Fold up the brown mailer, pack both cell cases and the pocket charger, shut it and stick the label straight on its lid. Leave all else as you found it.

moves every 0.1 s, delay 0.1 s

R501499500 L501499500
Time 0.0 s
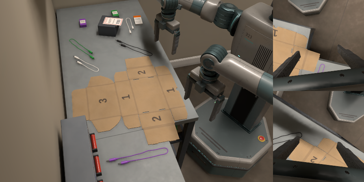C548 R539720526500600500562500421128e529677607 L565708412500600500562500421128e636651367

R501497500 L501497500
R501493500e499495499 L502493500e499495500
R501487500e499488499 L502487500e499489500
R502479499e499480499 L502480500e499481500
R502473500e499475498 L502474500e499476500
R502467500e499471498 L501467500e499471501
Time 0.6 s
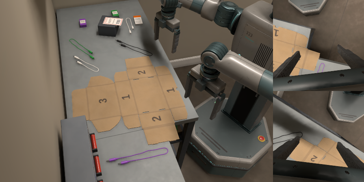C548 R539717526500600500562500421128e529674607 L565704412500600500562500421128e636648367

R501465500e499470498 L501464500e499470501
R501466500e499470498 L501466500e499471501
R501469500e499472498 L501470500e499472501
R502471500e499473498 L501471499e499473501
R502472500e499474498 L501473499e499475500
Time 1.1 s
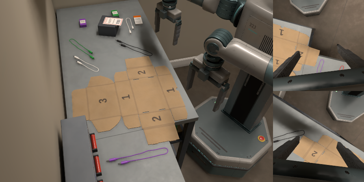C548 R539704526500600500562500421128e529662606 L565691412500600500562500421128e636636367

R502472500e499473498 L502472500e499475500
R502473500e499473499 L502473500e499475500
R501473499e499473499 L502473500e499474500
R501472500e499473499 L502472500e499474500
R501472500e499473499 L502472500e499474500
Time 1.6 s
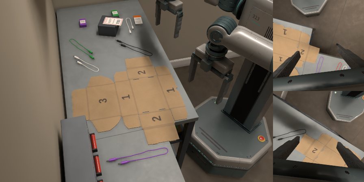C548 R539693526500600500562500421128e529651606 L565680412500600500562500421128e637624367

R502471500e499473499 L501472500e499474500
R502471500e499473499 L501472500e499473500
R502470500e499471499 L501471500e499472500
R502470500e499471499 L502470500e499472500
R501472500e500471499 L502472500e499473500
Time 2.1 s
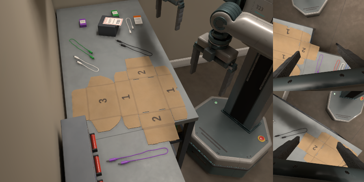C548 R539681527500600500562500421128e529639606 L565669412500600500562500421128e636613367

R501477500e500474500 L502477500e499476499
R501484499e500481500 L502484499e499483499
hold
hold
hold
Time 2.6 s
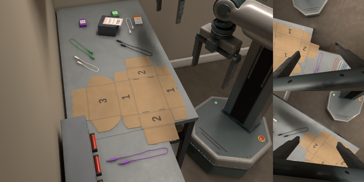C548 R539673526500600500562500421128e529630607 L565661412500600500562500421128e637604367

R502498500
B501502493
B502506477
B503510461
B504512455
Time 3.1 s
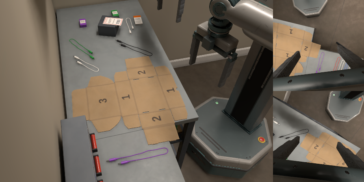C548 R540673530500600500558500419128e532630609 L561660415500600500558500419128e633604367

B504510462
B502505479
hold
hold
hold
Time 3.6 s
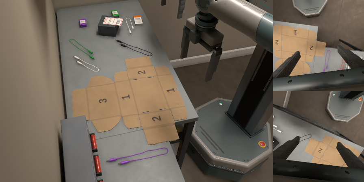C548 R544673538500600500551500414128e544630619 L554660421500600500551500414128e619604368

hold
hold
hold
L502500500
L501500502502499500500
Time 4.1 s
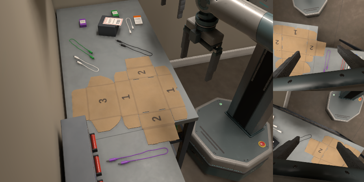C548 R544673538500600500551500414128e544630619 L554660421500600500551500414128e620604368

L501501506504497500500
L500502509506494499500
L500504513509491499500e499506498
L499505517512488498500e500507497
L498504521515486498500e501508496
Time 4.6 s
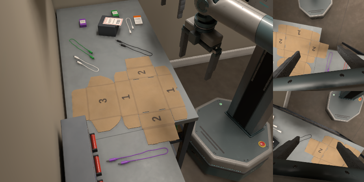C548 R544673538500600500551500414128e544630619 L554662424501600507557505418128e619605367

L496503525518483497500e501511495
L494501528520480496500e502513494
L492499531523477494500e502516493
L489496532526474493500e501518493
L485492533528471491500e504519491
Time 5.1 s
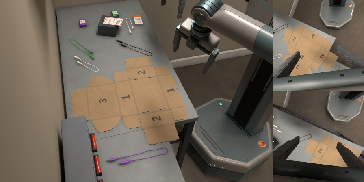C548 R544673538500600500551500414128e544630619 L551663435501594534577521440128e620609365

L481487532530467488500e504521491
L476482530533464485500e504522491
L470477525535462482500e504524491
L463472519538460479500e506524490
L456468510540458476500e506526490
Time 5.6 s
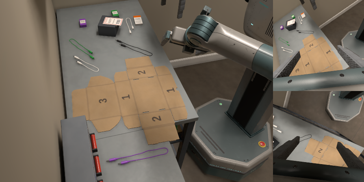C548 R544673538500600500551500414128e544630619 L541657448491571569598519493128e622616362

L451465500543457473500e506528490
L446463488545456469500e508528490
L443464476548457466500e510526490
L443467465549459464500
L445472458550462464500
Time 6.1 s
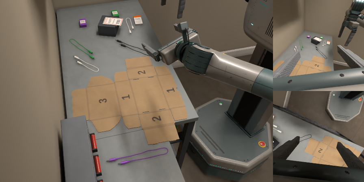C548 R544673538500600500551500414128e544630619 L520643445462530588581464547128e625626357

L450477454550465464500e508523493
L456482454549469464500e506518495
Re499499499 L462489455549472464500e506512496
L468495459548476464500e505511497
Re498501497 L473501464547479465500e503509498
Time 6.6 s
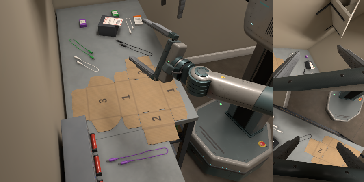C548 R544673538500600500551500414128e544629620 L500635427431500572526407525128e628633355

Re498501498 L478507469546482465500e502507499
Re498500497 L483514474545484465500e501505499
Re498500497 L487522477544485465500e501504499
L491529481543485464500
L495536484542486463500
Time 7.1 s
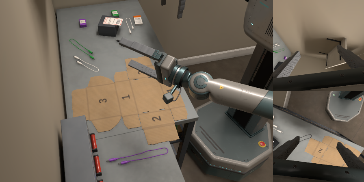C548 R544673538500600500551500414128e544630620 L491640415414499552478410462128e630636354

L499543488541486462500
L504549491540486461500
L508554495539486460500e498501501
L512558499538485459500e496502502
L515565503535484457500e493502504
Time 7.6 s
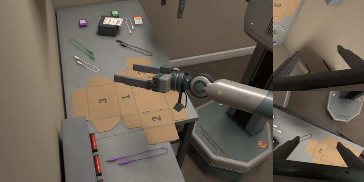C548 R544673538500600500551500414128e544630620 L491659411410521539456467416128e631636353

L516568505531483456500e486499508
L513567505524483457500e480501513
L508562503515484460500e472502519
L502553499506486465500e466503524
Re498502498 L497545496499488470500e464505528
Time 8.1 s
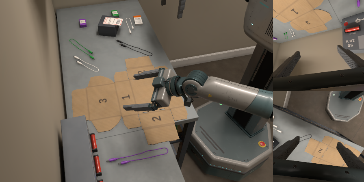C548 R544673538500600500551500414128e544630619 L495688412427560532479525405128e623638358

L495537492495489475500e463508530
L494531490492490478500e464509532
L496527490491491480500e465508533
L499524491491492481500e467506533
L502520492492492482500e468505533
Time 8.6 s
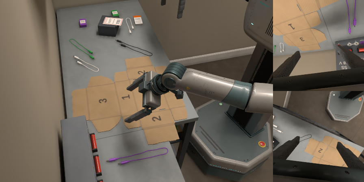C548 R544673538500600500551500414128e544630619 L493701409445582518499521402128e612640368

L504517494493493483500e472507532
L507514496493493483500e475508532
L510513498494494484500e476508531
L512512499495494485500e478505529
L512510500496495487500e481505526
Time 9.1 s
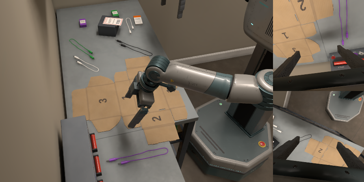C548 R544673538500600500551500414128e544630619 L494708407466594506512511401128e601643379

L512508501496495488500e485504524
L512506502497496490500e486504521
L511504503497496491500e488503520
L510503502498497492500e490503518
L509502502499498494500
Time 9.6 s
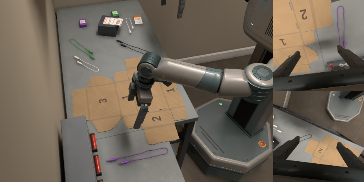C548 R544673538500600500551500414128e544630619 L498711408481598500519504402128e595644387

L507501501499499495500
L505500501
hold
hold
hold
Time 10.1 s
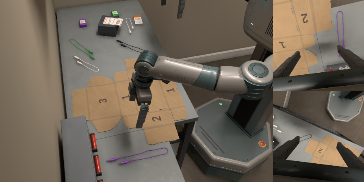C548 R544673538500600500551500414128e544630619 L500712408486599499521502402128e593644391

hold
L502499500
L503498500
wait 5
R503500498499501499500
R505500495498502498500
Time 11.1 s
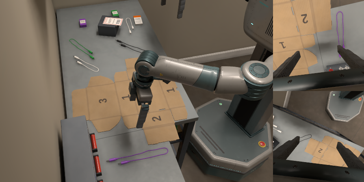C548 R544673538500600500551500414128e544630619 L501712408486599499521502402128e594644390

R507501492497504496500
R509501487495506494500
R512502483493508491500
R515502479491511488500
R517501475490513486500
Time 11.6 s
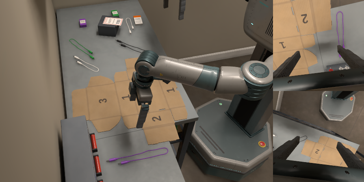C548 R546674534508599494544491411128e544631619 L501712408486599499521502402128e594644390

R518498471489516483500
R519496466488518481500
R518492462487521478500
R517488459487524475500
R514483456487527472500e500512501
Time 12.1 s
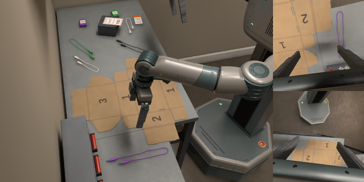C548 R553673521529592474516468406128e544633620 L501712408486599499521502402128e594644390

R509478454487529469500e501513502
R502473452487532466500e502515502
R493468451487534463500e503514503
R483464451488537460500e504514504
R471462453488539457500e504513503
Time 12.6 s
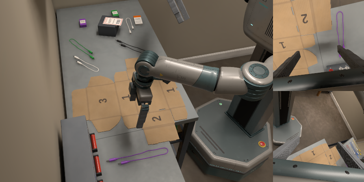C548 R555664502548566442459459419128e545638621 L501712408486599499521502402128e594645390

R457461457489540454500e505513505
R442463463489542451500e506515505
R426466470489543448500e506515505
R411473479489544446500e506515505
R397482491489545444500e507514506
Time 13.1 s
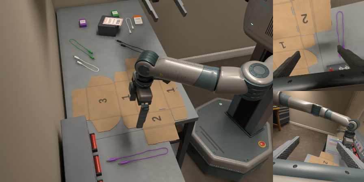C548 R534649486535525410407500464128e547643623 L501712408486599499521502402128e594644390

R389493503488545441500e506515504
R390502511487543437500
R402509511485539432500
R418517506483535428500
R433527502481531425500
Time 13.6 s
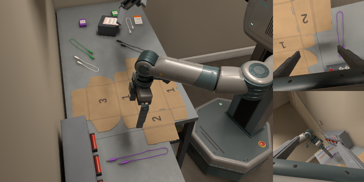C548 R491648487486500401435575509128e549648624 L501712409486599499521502402128e594644390

R443541502480530423500
R452556504481529423500
R462570508483530424500
R473582511485531426500
R484587516488533431500
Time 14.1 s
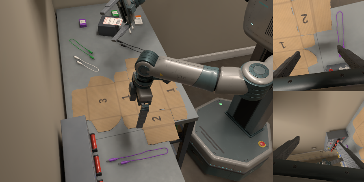C548 R468668489450513415538592491128e546651620 L501712408486599499521502402128e594644390

R490583522494533441500e489503487
R493570529502531454500e489500487
R493554534509527466500e489495488
R496544538513524473500
R500537538514522476500
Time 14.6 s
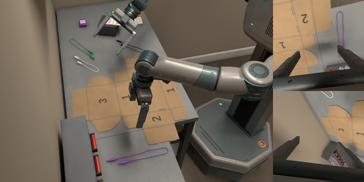C548 R463698499440552439580546460128e542652616 L501712408486599499521502402128e594644390

R505534535513522476500
R508529528509524474500e485496481
R510525519504528471500e481495475
R512518509501530471500e479495471
R515513503499531472500e478494468
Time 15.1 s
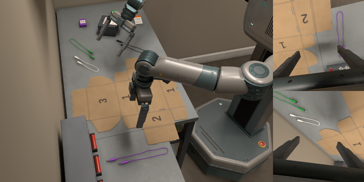C548 R465711511449579467575522438128e538650611 L501712408486599499521502402128e594644390

R517508499500530475500e480492470
R518504499500528477500e481493469
R518500498502525480500e483492471
R518497498502523482500e485493473
R518496498503520485500e487493476
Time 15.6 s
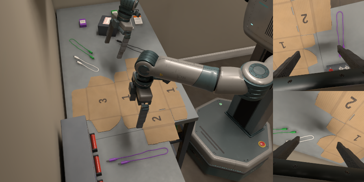C548 R471714511469594484549501413128e531647600 L501712408486599499521502402128e594644390

R517495498503518487500e489493479
R515494498503515489500
R513493498503512491500
R511493498502509493500
R509495499502507494500
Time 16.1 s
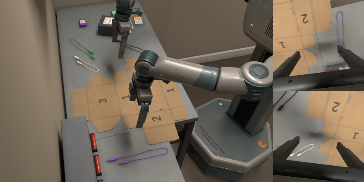C548 R476713510483598493527498404128e527644592 L501712408486599499521502402128e594645390

R506496499501505496500
hold
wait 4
R502498500
R503497500
hold
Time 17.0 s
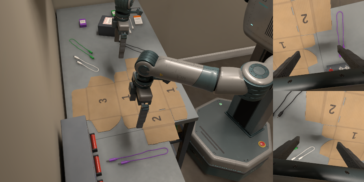C548 R478712510487599495522498402128e526644590 L501712408486599499521502402128e594644390

hold
hold
R502512500500500500460 L502512500500500500460
R502526500500500501460 L502525500500499500460
R501538500500500501460 L502537500500499500460
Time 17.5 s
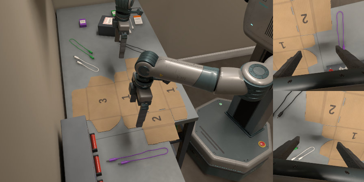C548 R479713510487599495522498402113e526644590 L501714408486599499521502402101e594645390

R501542500501500500460e499514494 L501541499500500500460
R501542499500500500460e499515493 L502541499500500500460
R501541499500500500460 L502541500500500500460
R502541500500500501460 L502541500500500501464
R501541500500500501480 L502541501
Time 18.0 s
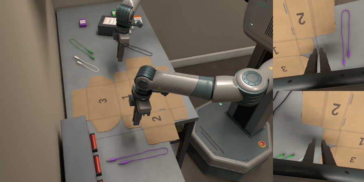C548 R478730510487599496521498402007e526650589 L501730408487599499521502402000e594654393

R502541499 L501541502
R502539496 L501538503
R502528494 L501529505
R503517493 L501516507
R503505491 L500506509
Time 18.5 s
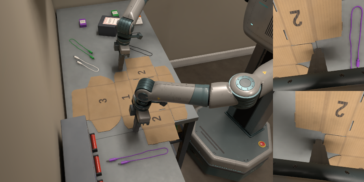C548 R478746509487599496521498402000e526658586 L500746410486599499521502402000e593663397

R504501491 L500500508
R503497493 L500497507
R502494496 L501494504
R502488496 L500488505e496491503
R502481495 L501482506501500500500
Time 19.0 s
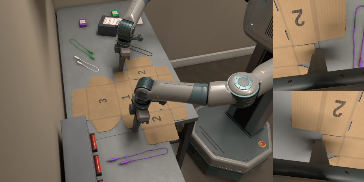C548 R479747507486599496521499402000e526659584 L500746411486599498521501402000e593664399

R503476492 L500476508
R504474490e496489495 L500475510
R504477488 L499477511
R503483490 L500484509
R500495503 L503495498
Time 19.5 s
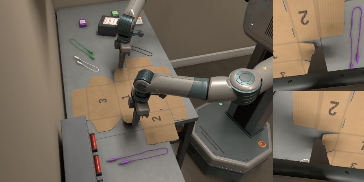C548 R480738505486599496521499402000e525655584 L499738414486599498521501402000e592659398

R498506515 L505506486
R497518518498500499500 L506518483503500501500
R499523513496500499500 L505524486504500501500
R500519506 L504520494
L502511497
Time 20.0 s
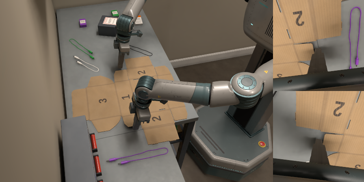C548 R479743509487599494522496402000e526656587 L501743410486599501521504402000e594661396

hold
hold
hold
R503501494 L500500506
R503501489 L499500511501500500500
R504493485496499500500 L498492515504501501500
